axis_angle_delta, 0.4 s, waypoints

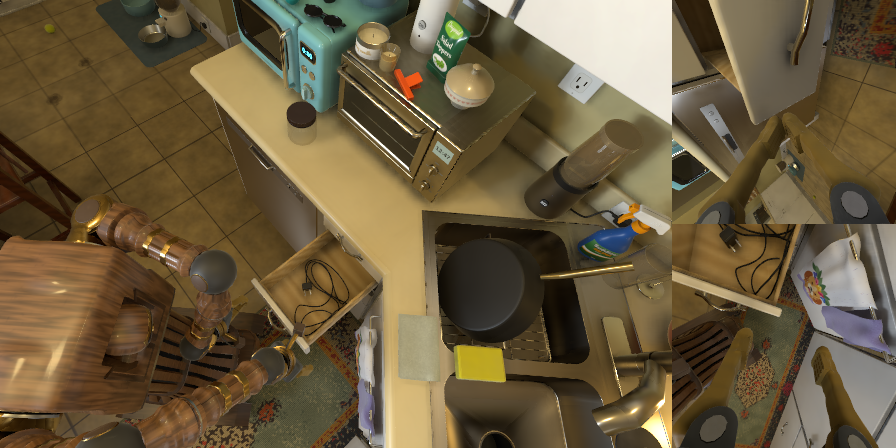R 490 -2 821, 21 17 -96, 76 -65 4, 75. L 299 158 704, 35 72 -60, -26 -54 -80, 0. Camera 553 -80 1803, 2 44 -90, 100 7 5

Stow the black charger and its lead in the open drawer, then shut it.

right position: 1.5 -4.9 0.6; rotation: 0.15 -0.01 -0.99 18.6; gripper: 7.2
left position: 2.8 3.2 -2.0; rotation: 0.77 -0.59 0.25 1.7; gripper: 0.0
